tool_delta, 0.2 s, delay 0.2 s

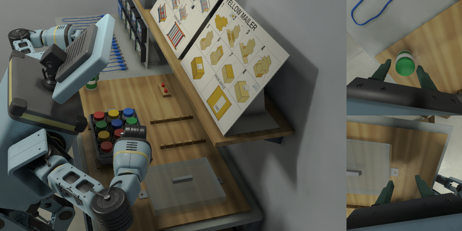R -56 1078 985, 0 100 1, -80 0 -59, 57. L -325 1121 1696, 1 100 1, 88 0 -47, 68. Base. Camera 1208, 5 62 78, 100 -8 0

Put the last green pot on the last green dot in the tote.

L500500501500500500471
